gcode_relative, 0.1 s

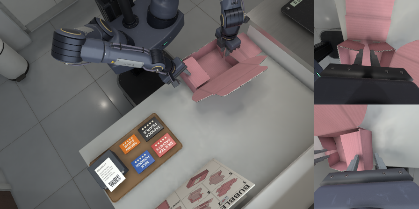R 413 -11 79, 19 41 -89, -10 -89 -44, 47. L 438 214 80, 1 0 -100, 99 -11 1, 21. Base. Camera 821 -307 1051, -36 12 -92, 61 78 -14

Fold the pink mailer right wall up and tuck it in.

T1 G91 G1 X-0.2 Y0.0 Z1.0 A0.3 B0.5 C0.5 S55.8
T2 G91 G1 X-0.3 Y0.3 Z-0.6 A0.0 B0.0 C0.0 S22.0
